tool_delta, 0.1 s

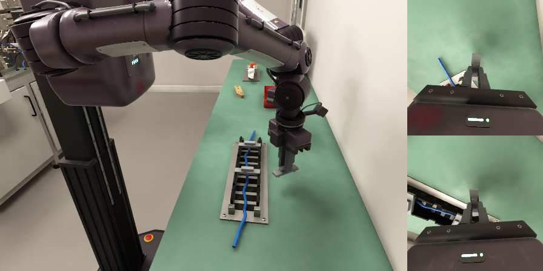R 193 439 588, 1 100 0, 38 0 -92, 13. L 249 444 838, 0 100 -1, 70 0 -72, 13. Base. Camera 524, -3 49 87, 100 6 0

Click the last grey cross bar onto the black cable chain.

R450496489500499532487 L451502486500500530487 B500500500
